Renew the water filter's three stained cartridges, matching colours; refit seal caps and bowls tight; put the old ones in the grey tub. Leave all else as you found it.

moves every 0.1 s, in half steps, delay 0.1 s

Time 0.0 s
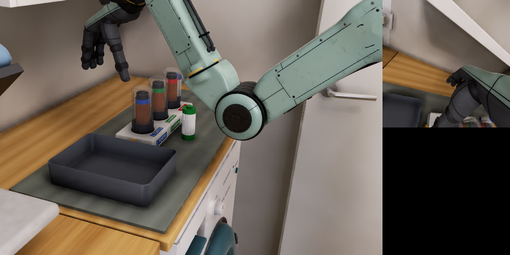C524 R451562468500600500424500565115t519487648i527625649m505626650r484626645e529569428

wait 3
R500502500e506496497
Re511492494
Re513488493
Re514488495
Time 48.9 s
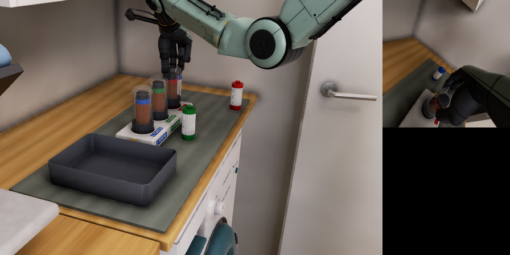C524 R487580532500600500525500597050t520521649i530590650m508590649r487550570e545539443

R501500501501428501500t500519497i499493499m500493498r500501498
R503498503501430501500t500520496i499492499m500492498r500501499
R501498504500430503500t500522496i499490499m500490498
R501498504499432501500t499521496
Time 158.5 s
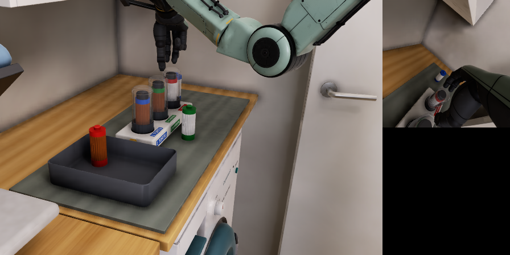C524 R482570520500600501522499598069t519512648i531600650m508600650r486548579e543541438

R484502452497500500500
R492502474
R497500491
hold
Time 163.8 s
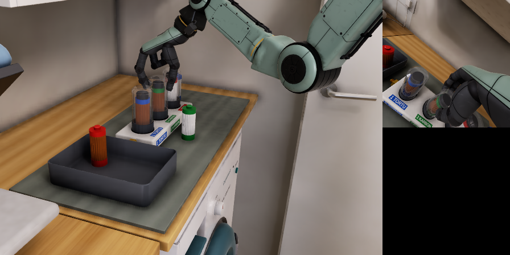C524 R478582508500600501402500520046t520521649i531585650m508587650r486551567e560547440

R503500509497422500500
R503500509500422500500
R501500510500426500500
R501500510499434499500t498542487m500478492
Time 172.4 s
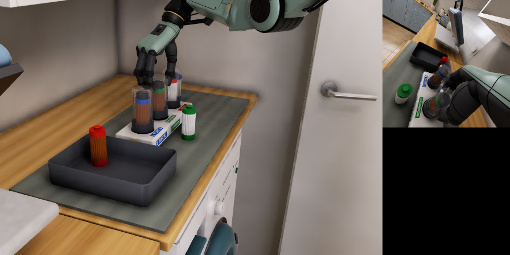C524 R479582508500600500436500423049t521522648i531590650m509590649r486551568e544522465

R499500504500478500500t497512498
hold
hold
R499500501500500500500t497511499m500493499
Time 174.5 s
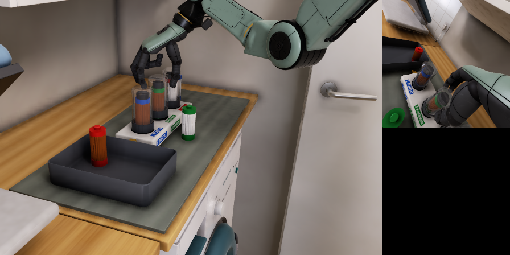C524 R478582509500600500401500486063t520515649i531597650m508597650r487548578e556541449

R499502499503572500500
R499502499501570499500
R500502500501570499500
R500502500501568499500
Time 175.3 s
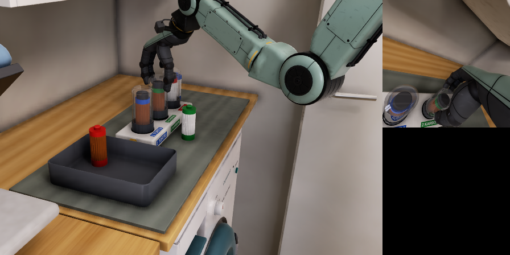C524 R479581509499600500441500581062t520515649i531596650m508597650r486548580e559551430

R497502500501570499500
R499500501500572497500
R500502500500574497500
R497500500500576497500
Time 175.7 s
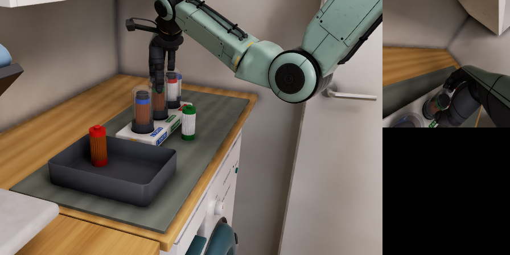C524 R479582509499600500492500600062t520515649i531596650m508597650r486548580e552549429

R499500499500578497500
R499498499499572496500
R499500499499556496500
R500498500500534497500
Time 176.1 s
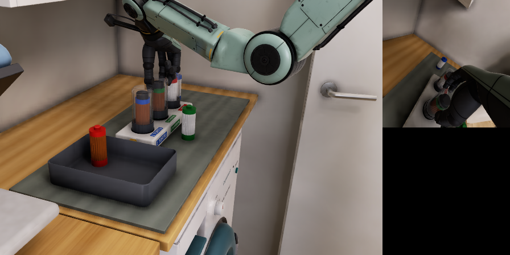C524 R478582509499600500551500586062t520515649i531596650m508597650r486548580e537539434

R501498499500514497500
hold
R500500500
hold
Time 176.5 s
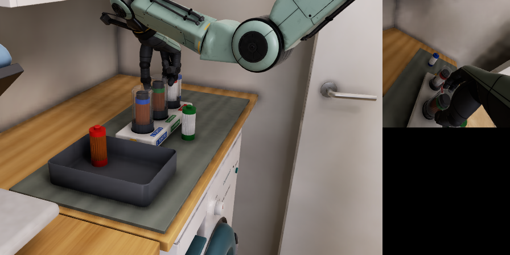C524 R479582508500600501560499580062t520515649i531596650m508597650r486548580e535537435

Rt500503500i500497500m500496500
Rt500505500i500495500m500495500
Ri500495500m500495500
Rt500505500i500495500m500496500
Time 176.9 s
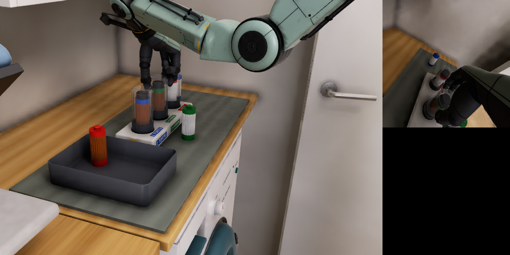C524 R478582509500600500560499580057t520517649i531594650m508594650r486548580e535537435

Rt500508499m500496499r500500499
Rt501522496i499491498m500491497r500500497
Rt502528494i499489498m500489497r500500496
Rt502523495i499491498m500490497r500500496
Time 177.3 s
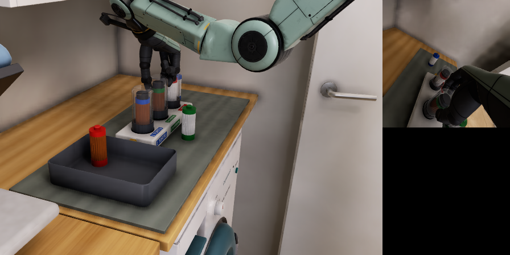C524 R478582508500600500560499580049t520521649i531589650m508590649r486548578e535537435

R501498501500494500500i499490498m499489497r500500497
R503498503500480500500t501518497i499492499m500491498r500500497
R503496503500458500500t500516498i499493499m500492499r500501497
R501498501500436500500t500514498i500494499m500494499r500501497
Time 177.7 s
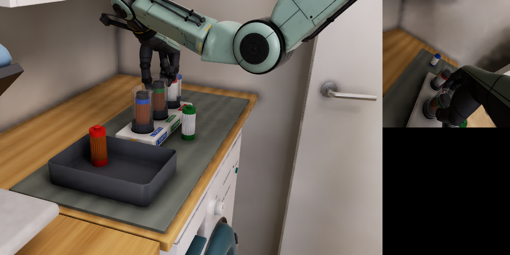C524 R478582508501600500554499584048t520521649i530588650m508589649r487548574e537538434

R501498501500422503500t499511498i500497499m500496499r500501497
R501498501500420503500t499508499i500498500m500497499r500501497
R501498501501422501500t499507499i500499500m500498499r500501498
R503498503501426501500i500498500r500501499
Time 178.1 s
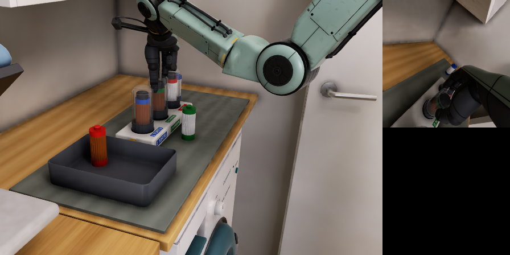C524 R478582508500600500504500600049t520520649i531588650m508589650r486550570e549547430

R503498503501428501500t499508499m500497500
R503498503500430500500t498510499i499497500
R503500503499432501500t498512498i499496499m500496499r500501499
R501500504500432503500t498510499
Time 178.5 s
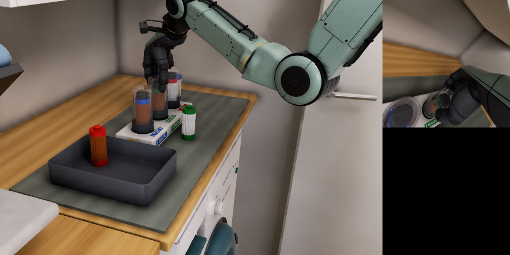C524 R478582508501600500451500587050t521520649i531589650m508589650r486551569e558551430

R501498504500432503500t498509499i500497500m500497499
R501498504499432501500
R501500504499430501500t497511498m500496499
R501500504499428501500t497510498m500497499
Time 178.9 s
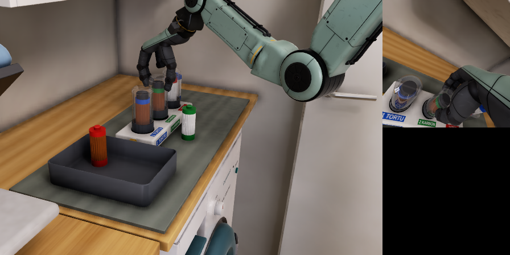C524 R478582508500600500415500552049t521520649i531588650m508589650r486552568e560550435

R501500504500428500500t497508499
R501500504500424500500t497507499
R500500506499420501500r500500501
R500500506497420500500
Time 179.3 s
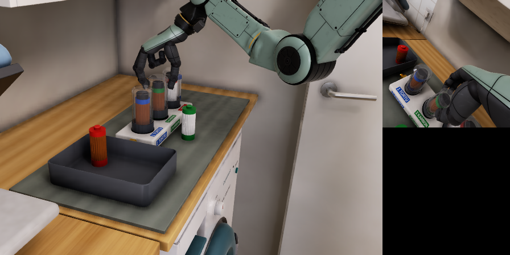C524 R478582508500600501400500500049t521521649i531589650m508589649r486552568e558544445

R500500506499424499500t496508499
R500500506500428500500i499496499
R501498504499436501500t496509499m500496500r500500499
R499500504500442500500i499495499
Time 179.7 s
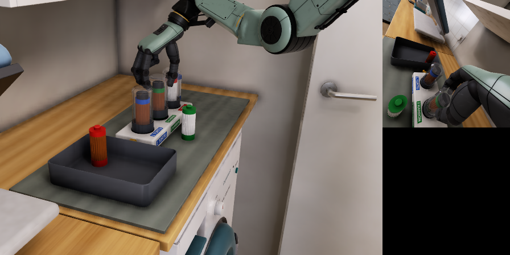C524 R479582508500600500416500445049t521521649i531589650m508590649r486552569e550532459

R499500504500446500500t497509499i499494499m500494499
R499498504500454500500
R499498504500464500500t497508499
Rt497507499i500495499m500495499
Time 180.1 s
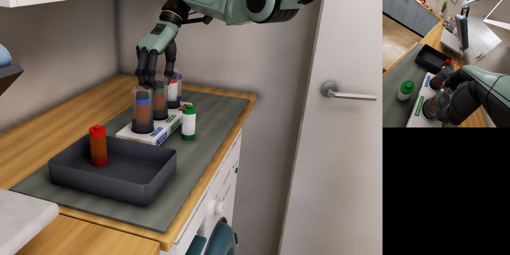C524 R479581508499600500444499417049t520522649i531590650m508590650r486552568e542518468

R499498504501494499500t497506499
hold
hold
R499500501
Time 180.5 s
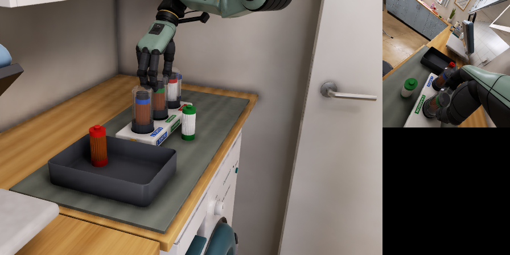C524 R479581508500600500452500412049t520522649i532590650m508591650r486552568e540513469

hold
hold
hold
R500500503500502500500t498505499i499496500m500496499
R499498504500504500500t499502500i500499500m500499500
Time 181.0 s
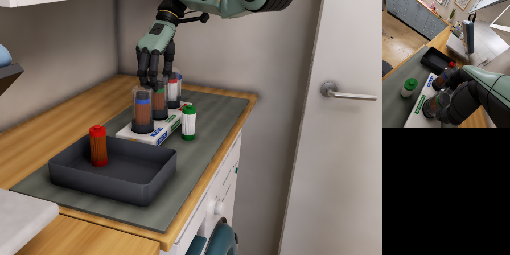C524 R479581508500600500452500412049t520522649i532590650m508590650r486552568e540514469

R499498504500506500500t500499500i500501500m500501500
R497500503500510500500
R499500501500522500500t500499500
R499500501500534500500t500498500i500501500m500501500
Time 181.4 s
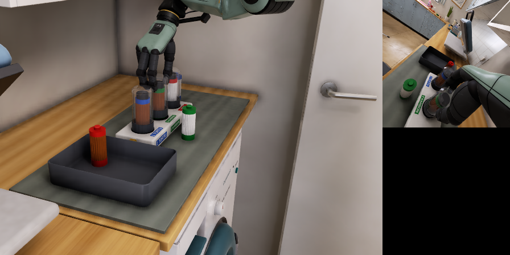C524 R478581508500600500445500416052t520521649i532592650m509592650r486552568e542518468

R500500500500546500500t500497500i500502500m500503500
R501500501500554500500t500495500i499505500m500505500r500499503
R503502500500560500500r500499506
R500502497501568501500i499502500r500499506
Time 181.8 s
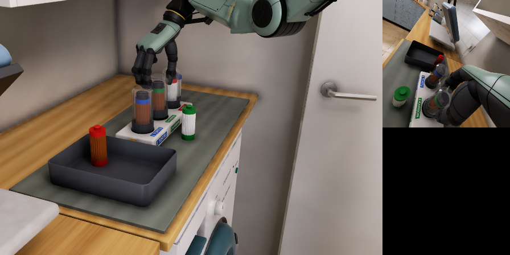C524 R478581509500600500423500437058t520518649i532595650m509595650r486551568e548528462

R500502497501574501500r500499506
R500500497500576500500r500498505
R500500497500578500500m500499500r500498505
R499502499501576501500r500499503
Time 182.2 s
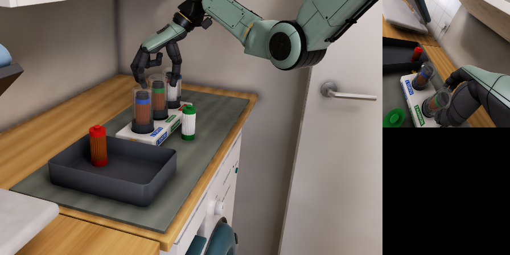C524 R479581509500600500401500487063t520515649i531597650m509597650r487549577e556541449

R500502500501572501500
R500502500501570499500
R500502500501570499500
R499502499501568499500
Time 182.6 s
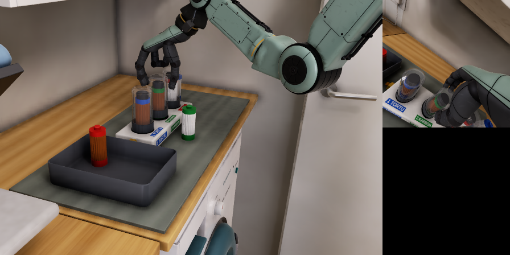C524 R479581509500600499409500542062t520515649i531597650m509597650r487548580e560549437

R499500499501568499500
R499502499501568499500
R499502499501568499500
R499502499501570499500
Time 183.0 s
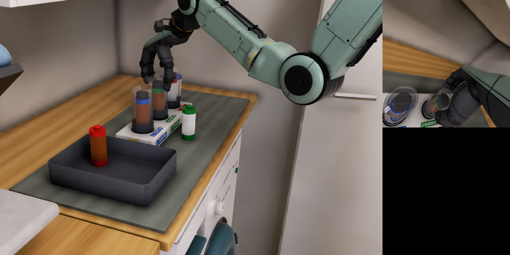C524 R479581509499600500443500582062t520515649i531597650m509597650r487548580e559551430

R499500501500572497500
R499500501500574497500
R499502499500576497500
R499502499500578497500
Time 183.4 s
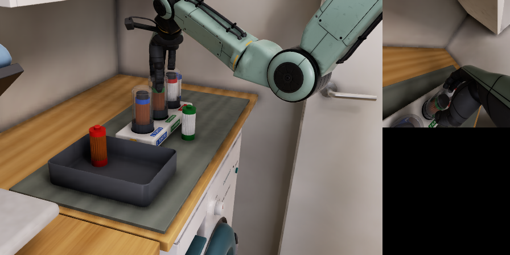C524 R479581509499600500494500600062t520515649i531597650m509597650r487548580e552549429

R499500499500580497500
R500498500500570497500
R499498499499552496500
R500500500499530496500
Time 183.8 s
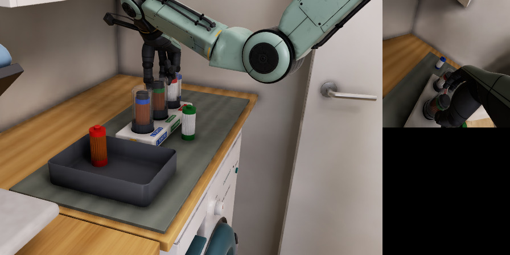C524 R478581509499600501549500587062t520515649i531597650m509597650r487548580e539540433

hold
hold
Rm500499500
R500498500500500500500t500504500i500496500m500495500
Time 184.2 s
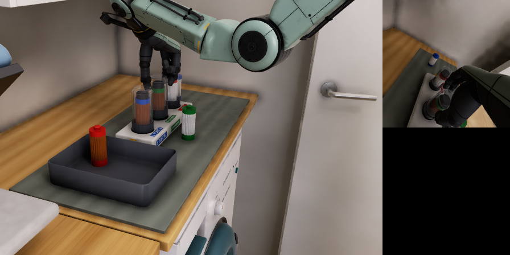C524 R479581509500600500560499580062t520515649i531597650m509597650r487548580e535537435

R500500500t500505500i500495500m500494500
Rt500505500i500495500m500495500
Rt500501500i500499500m500499500
Rt500512498i500496499m499495498r500500498
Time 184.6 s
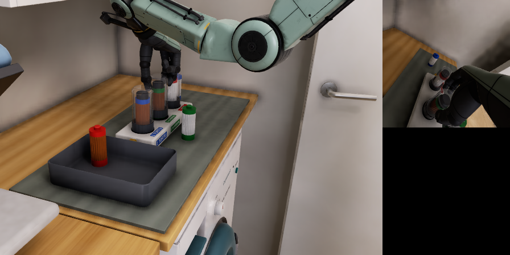C524 R478581509500600500560500580054t520518649i531592650m509591650r487548580e535537435

Rt502527495i499489498m499488496r500500496
Rt503538490i498483497m499483494
Rt502533492i499488498m500485496r500500496
R501498501500490500500t502530493i499487498m500484496r500500497
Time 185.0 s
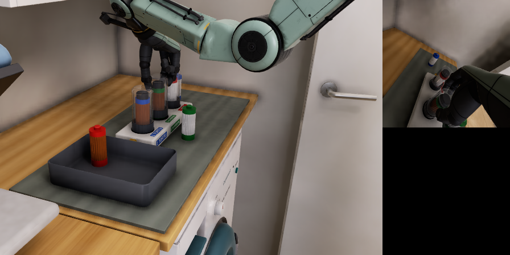C524 R478581508500600500560500580048t520522648i530588649m508589649r487548576e535537435

R501498501500476500500t501525495i499490498m500487497r500500497
R501498501500454500500t500519497i499493499m500490498r500501497
R501498501500432500500t500514498i499496499m500493498r500501497
R501500501500422500500t499509499i500498500m500495499r500501497
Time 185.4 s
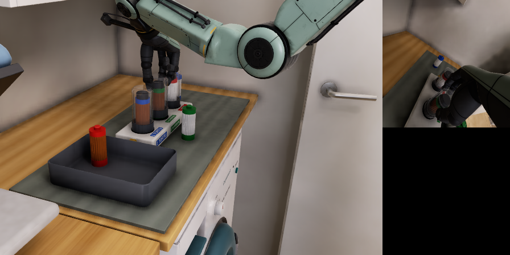C524 R478581508500600500544500590048t520521649i531588650m508589650r487549572e539541433

R503500503500420500500t499507499i500499500m500496499r500501497
R503500503501422501500t499505499i500501500m500497499r500502499
R501500501500426503500r500501501
R503500503500428503500t498508499i500499500r500500502
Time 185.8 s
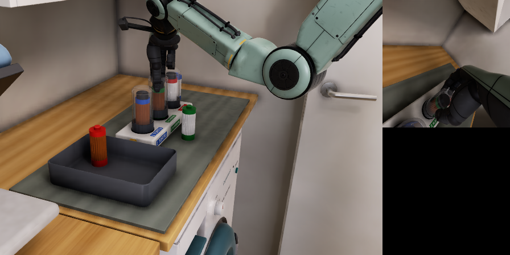C524 R478581508501600500480500598050t521519649i531589650m508589650r486551569e554550429

R503500503500430503500t498512499i500496500m500495499
R503500503500432500500t499518497i499494499m500493498r500500499
R503500503500432500500i499494499m500492498
R501500504499432501500t498516498m500493499r500501498
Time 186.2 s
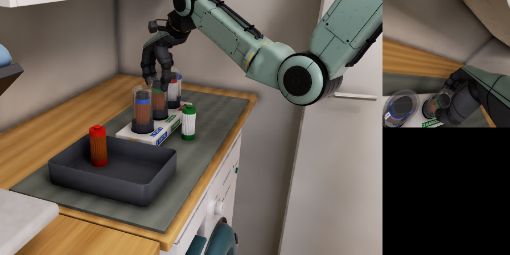C524 R478581508501600500433500575049t521520649i531588650m508589650r487551570e560551432

R501500504499432501500t497513498i500495499m500494499
R501500504499430501500t497512498i500496499m500495499
R501500504499428501500t497510499i500497500m500496499r500500499
R501500504499426501500t497509499i499498500
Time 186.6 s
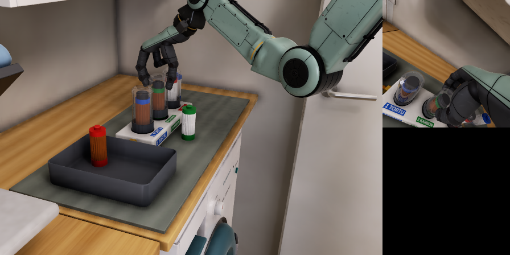C524 R478581508500600500407500538049t521520649i531588650m508589650r486552568e560549438

R501500504499424501500t497508499
R501500504499422501500m500496499
R500500506500422500500t496507499
R500500506500422500500t496508499r500500501
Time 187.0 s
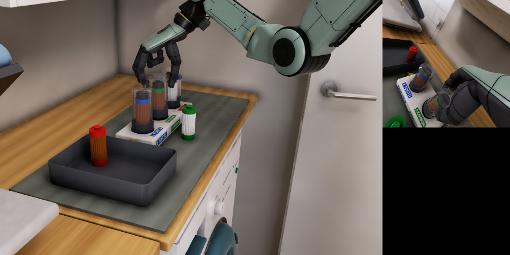C524 R478581508500600500402500482050t521520649i531589650m508589650r487551567e556541450

R501500504499428499500t496508499i500496499m500495499
R500500503499438499500t497509499i500495499
R500500503499442499500t497508499r500500499
R500500503500448500500m500494499
